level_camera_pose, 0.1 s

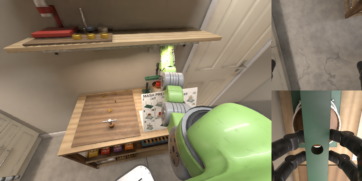R 217 477 665, 0 100 0, 19 0 -98, 27, tips 19 -21 146, 18 22 146, -18 22 145, -18 -21 145. L -658 602 4, -18 96 20, 98 19 -3, 126, tips 18 74 147, 18 -74 147, -18 -74 147, -18 74 147. Base. Head -28 44. Camera 1559, 0 70 72, 100 0 0
R554619416500600500519500402027t500500500i500500500m500500500r500500500 L335650251482596520598519497126t500500500i500500500m500500500r500500500 B500500500 E500500

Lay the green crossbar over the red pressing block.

R554619416500600501519501402012t500529486i500459478m500459478r500540478 L335650251482596521598519497126 E501500
